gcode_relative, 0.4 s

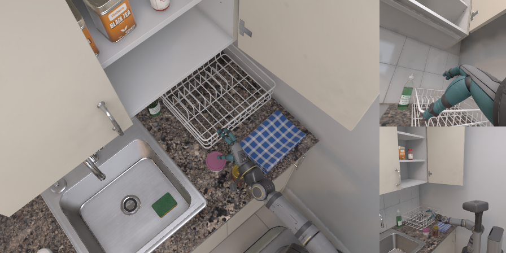R 515 -24 1111, 86 23 -46, 51 -50 70, 81, tips 13 -10 103, 18 89 104, 3 90 105. Camera 125 277 2341, 38 -20 -91, -63 -77 -9

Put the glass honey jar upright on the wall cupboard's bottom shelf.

G91 G1 X-15.1 Y-2.6 Z-18.0 A11.8 B-5.8 C-9.4 S80.6
